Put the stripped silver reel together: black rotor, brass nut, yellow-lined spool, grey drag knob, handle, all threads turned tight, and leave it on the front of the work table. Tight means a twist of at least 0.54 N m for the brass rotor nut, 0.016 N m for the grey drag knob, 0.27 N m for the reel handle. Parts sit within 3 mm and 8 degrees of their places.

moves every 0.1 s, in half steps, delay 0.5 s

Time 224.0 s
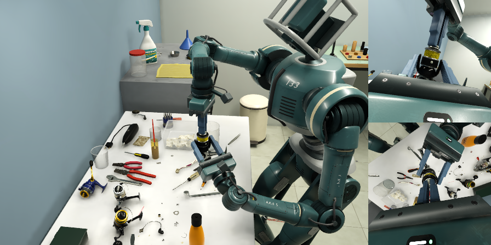C529 R514640485500600501444501417004e518593559 L512650486457455579589494545056e608694445

R500502500500610500500
R500502500502610501500e514474498
R501502498502608501500
R501500498502610501500
R500502500502610501500
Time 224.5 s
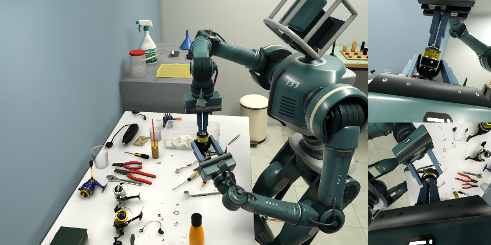C529 R514640485501600501400501506004e520588559 L512650486457456579589493545056e608694444

R500502500501610503500
R500502500502610501500
R500500500502608501500
R500502500502610501500
R500502500502610501500e524470492
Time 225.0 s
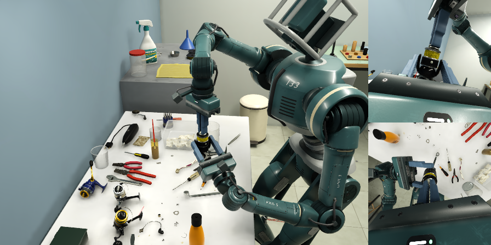C529 R514640484501600501456500590004e524582559 L512650486457455579589493545056e608694444

R500502500502610501500
R500500500502610501500
R500500500502602501500
R500500500500564500500
R500500500500520500500
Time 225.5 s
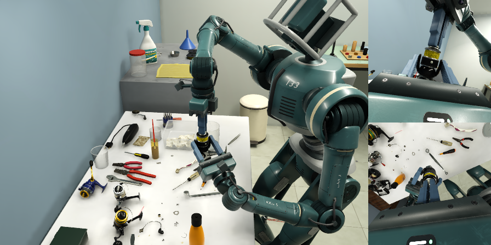C529 R514641484501600500556499583004e529575557 L512650486457455579589493545056e608694445

hold
hold
R500500500501498498536
R502500501501496498500
R502498501500494500500
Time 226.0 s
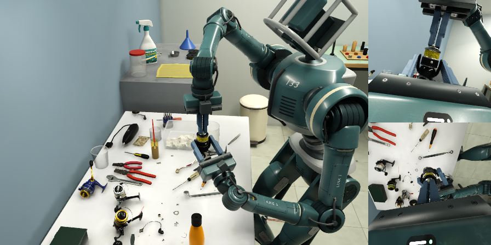C529 R514641484500600500598500517004e534570555 L512649486457456579589493545056e608694444

R500496500500494500500
R500496500500482500500
R500500500498464499500
R500500500498432499500
R500500500500400500500
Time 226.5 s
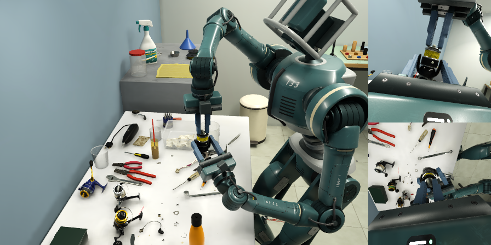C529 R514640485501600501598499520025e533570555 L512649486457455579589494545056e608694445

R500500500500388500500
R500500500498386499500
R500500500498386499500
R500502500500386500500
R500500500500384500500
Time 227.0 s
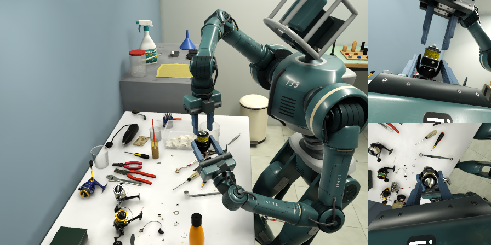C529 R514640485501600500576499565040e530574557 L512649486457455579589494545056e608694445

R500500500499386497500e488520503
R500500500499388497500
R500500500500386500500
R502500501498386499500
R502500501498384499500
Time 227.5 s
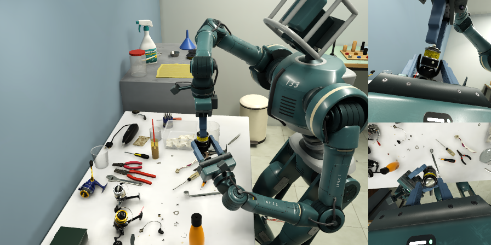C529 R514640484501600501476499597040e524581559 L512649486457455579589494545056e608694445

R500500500498386499500
R500500500498388499500
R500502500501384498500
R500502500501384498500
R500500500498386499500e496512500
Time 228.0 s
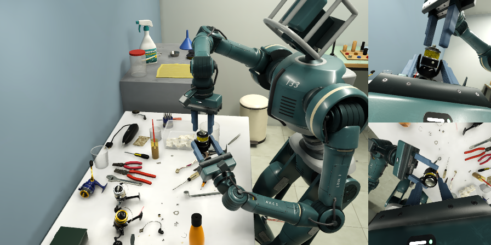C529 R514640485501600501403500523040e520588559 L512649486457455579589494545056e608694445

R500500500498386499500
R500500500498386499500
R500500500498386499500
R500500500500384500500
R500500500501384498500
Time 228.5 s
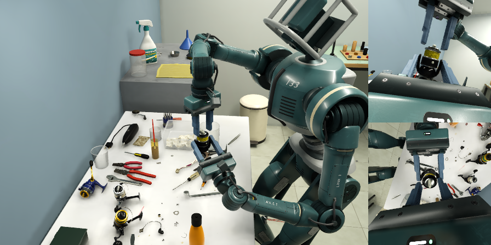C529 R514640485501600501434501425040e518593559 L512649486457455579589494545056e608694445

R501502498499384497500
R500502500498386499460
R502502501498386499500
R502502501500394500500
R500502500500432500500
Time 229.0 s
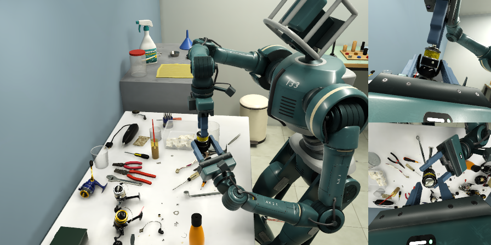C529 R514640485500600501536500407040e516598558 L512649486457455579589494545056e608694444

R501500498500476500500
R500500500
hold
hold
R500502500500530500500e502490501
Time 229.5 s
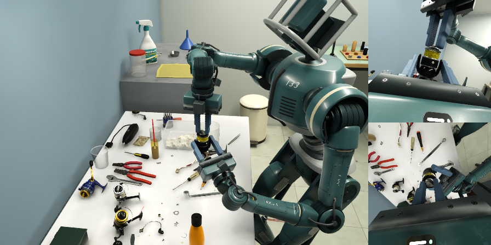C529 R514640485500600500597500474009e515602558 L512650486457455579589494545056e608694444

R500502500500574500500
R500502500502602501500
R502502501502610501500
R500502500502610501500
R500502500500610500500
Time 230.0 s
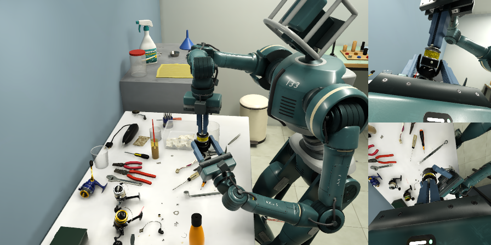C529 R514640485500600500595500467005e516601558 L512650486457455579589494545056e608694445

R500502500502610501500
R502502501502610501500
R500502500502612501500e507478503
R500502500502612501500
R500502500502610501500
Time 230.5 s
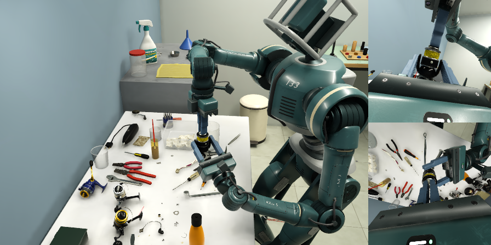C529 R514640485500600500523500403004e516598559 L512650486457455579589494545056e608694445

R502502501502610501500
R502502501502608501500
R502502501502610501500
R500502500502610501500
R500502500500610500500
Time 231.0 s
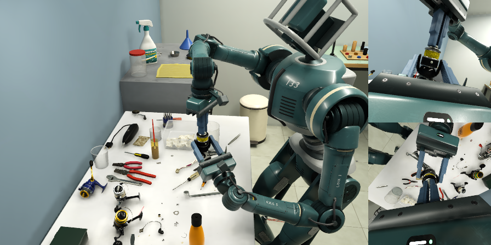C529 R514641484500600501426501432004e518593559 L512650486457455579589493545056e608694445

R500502500500608500500
R502500501502610501500e514474498
R502502501502610501500
R500502500502608501500
R500502500502610501500
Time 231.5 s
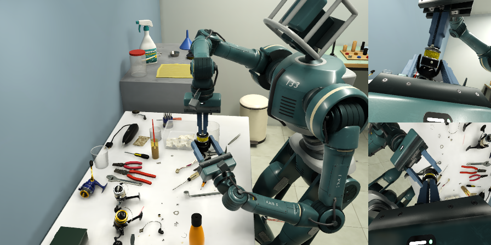C529 R514641485501600501404500530004e520588559 L512650486457456579589494545056e608694444

R500502500502610501500
R502502501502608501500
R500500500502610501500e520472494
R500500500502610501500
R500502500502608501500
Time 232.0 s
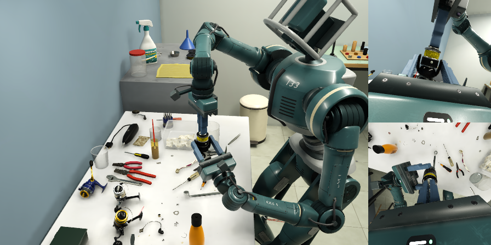C529 R514641485501600501478500598004e524582559 L512650486457456579589494545056e608694444

R502502501502610501500
R502500501502610501500
R500500500500580500500
R500500500501536498500
hold
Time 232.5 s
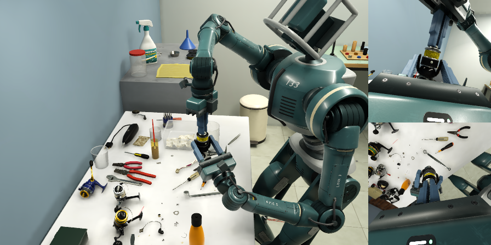C529 R514641485501600500573499568004e529575557 L512650486457455579589493545056e608694445

hold
R500500500500498500536
R500500500500496500500
R500498500500496500500
R500496500500492500500
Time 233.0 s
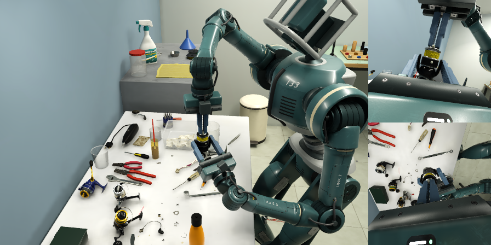C529 R514641485501600501599499517004e532571556 L512649486457456579589493545056e608694444

R500496500500480500500
R500498500498464499500
R500500500498432499500
R502500501500402500500
R500500500500390500500
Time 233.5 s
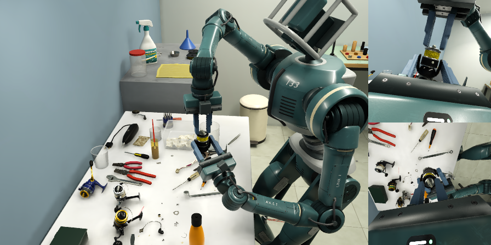C529 R514640485500600501598499521036e532571556 L512649486457455579589494545056e608694445

R500500500499388497500
R500500500499384497500e483522503
R500500500498384499500
R500500500498386499500
R499502502500388500500
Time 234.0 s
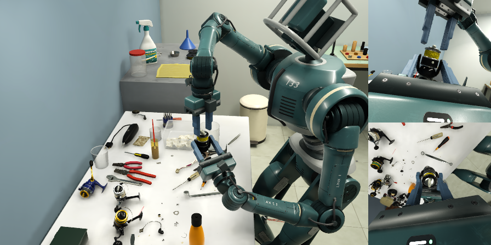C529 R514640485501600500560499580040e527576558 L512649486457455579589494545056e608694445

R500502500500386500500
R503500499498386499500
R502500501498384499500
R500500500498386499500
R500500500499388497500
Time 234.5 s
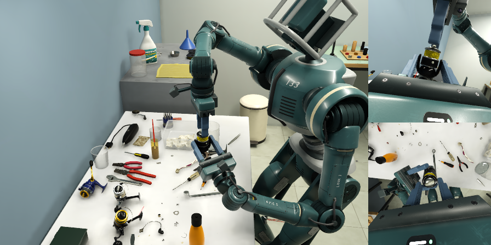C529 R514640485501600501456500590040e523583559 L512649486457455579589494545056e608694445

R500500500501386498500e494516499
R500500500498386499500
R500500500498384499500
R500500500498384499500
R500500500500384500500
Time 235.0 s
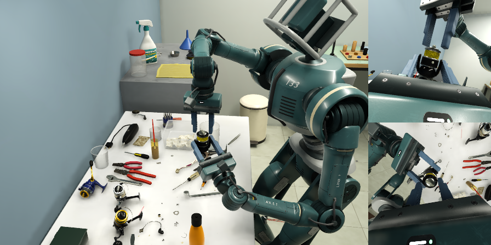C529 R514640485501600501400501503040e519590559 L512649486457455579589494545056e608694445

R500500500500384500500
R500500500499384497500
R500502500499386497500
R500502500498386499500e498508499
R500500500498386499500
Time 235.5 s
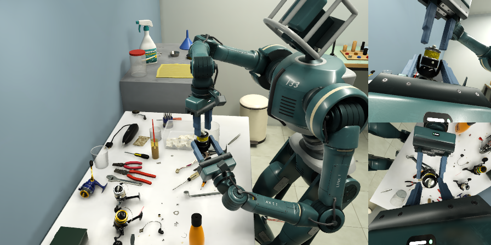C529 R514640485500600501452501412040e517595559 L512649486457455579589494545056e608694445

R500500500500386500460
R500502500500384500500
R502502501498394499500
R502502501500436500500
R500502500500476500500
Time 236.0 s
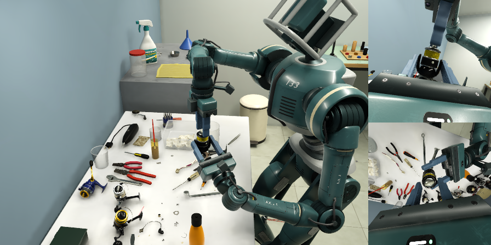C529 R514640485501600500555500417040e516599559 L512649486457455579589494545056e608694444

hold
hold
R500500500
hold
hold
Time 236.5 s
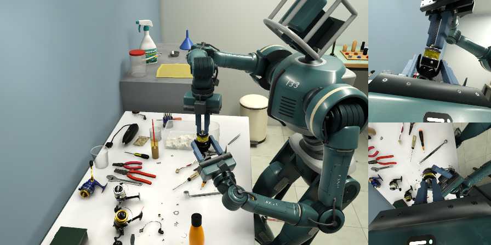C529 R514641485500600500597500476007e515602558 L512650486457455579589494545056e608694444

R500502500500548500500
R500502500502596501500
R500502500502612501500
R502502501502614501500
R500502500502614501500
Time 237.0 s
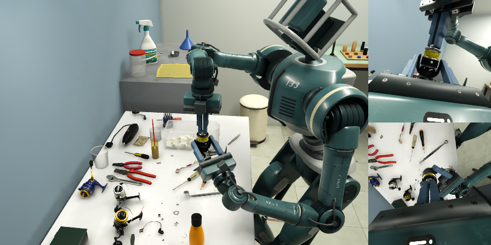C529 R514641485500600500597500476005e515602558 L512649486457455579589494545056e608694444

R500502500500614500500e505480504
R500502500500614500500
R502502501502614501500
R500502500502614501500
R500502500502612501500
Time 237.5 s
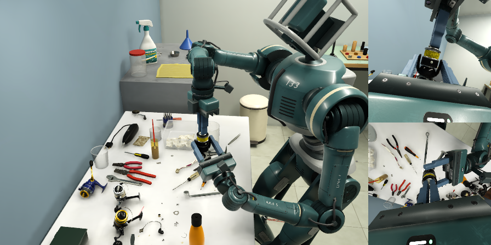C529 R514641485500600501531501405005e516599558 L512650486457455579589494545056e608694445

R500500500502614501500
R502500501502606501500
R502502501502566501500
hold
hold
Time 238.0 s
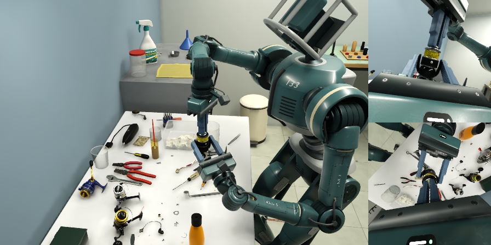C529 R514641484500600500431500428004e518594559 L512650486457455579589493545056e608694445

R500502500501500498500
hold
hold
R502500501500518500500
R502500501500538500500
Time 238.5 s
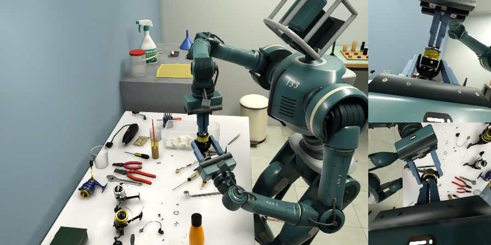C529 R514641485500600501404500471004e518592559 L512650486457455579589494545056e608694444

R500500500500544500500
R500502500501544498500
R500502500501544498500
R502500501500544500500e506486501
R502500501500544500500
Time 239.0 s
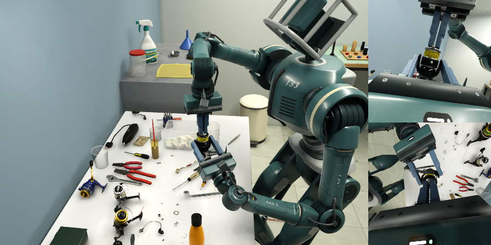C529 R514641485500600501401500486004e519591559 L512649486457456579589494545056e608694444

R502500501500544500500
R500502500500546500500
R500502500501544498500
R500500500501544498500
R500500500500494500500 L500500500
